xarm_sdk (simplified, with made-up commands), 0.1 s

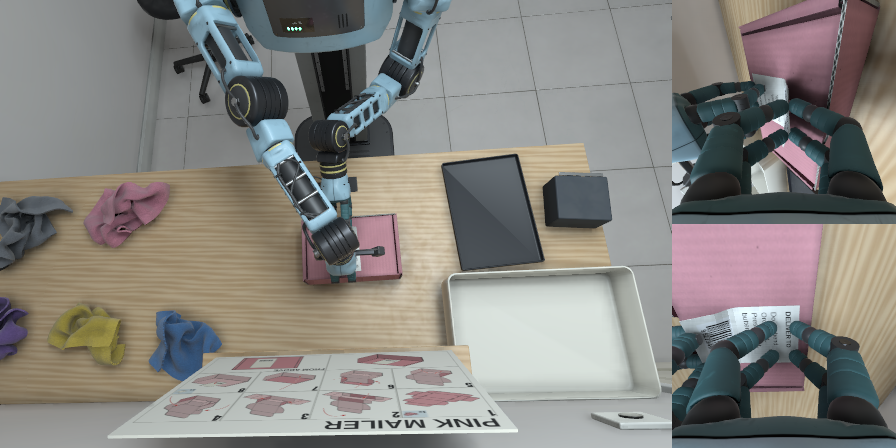R 585 23 890, 1 0 -100, 100 2 1, 12, tips 19 -15 131, 19 14 131, -19 13 131, -19 -14 131. L 500 20 901, 74 4 -67, -67 5 -74, 0, tips 19 12 127, 19 -3 124, -19 -3 123, -19 12 127. Base. Camera 745 79 1793, -27 -8 -96, 3 100 -9
right.set_servo_cartesian([584.8, 23.0, 890.1, 179.2, 0.1, 91.2])
right.set_gripper_position(92)
right.move_thumb(18.6, -14.7, 131.1)
right.move_index(18.6, 13.5, 130.6)
right.move_middle(-18.6, 13.3, 130.7)
right.move_ring(-18.6, -13.6, 131.0)
left.set_servo_cartesian([500.2, 19.6, 900.8, -132.3, 3.6, -90.5])
left.set_gripper_position(0)
left.move_thumb(18.7, 12.0, 126.6)
left.move_index(18.6, -2.9, 124.0)
left.move_middle(-18.6, -2.5, 123.5)
left.move_ring(-18.6, 11.8, 127.1)
base.move(0.0, 0.0, 0.0)

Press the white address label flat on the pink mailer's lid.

right.set_servo_cartesian([582.7, 21.8, 881.0, 179.7, -0.1, 91.2])
right.set_gripper_position(131)
right.move_thumb(18.6, -15.3, 132.0)
right.move_index(18.6, 17.6, 131.9)
right.move_middle(-18.6, 18.6, 132.8)
right.move_ring(-18.6, -13.9, 131.2)
left.set_servo_cartesian([499.9, 19.2, 903.5, -132.4, 3.7, -90.5])
left.set_gripper_position(309)
left.move_thumb(18.7, 26.6, 131.0)
left.move_index(18.6, -30.4, 131.7)
left.move_middle(-18.6, -30.9, 131.4)
left.move_ring(-18.6, 32.2, 132.2)
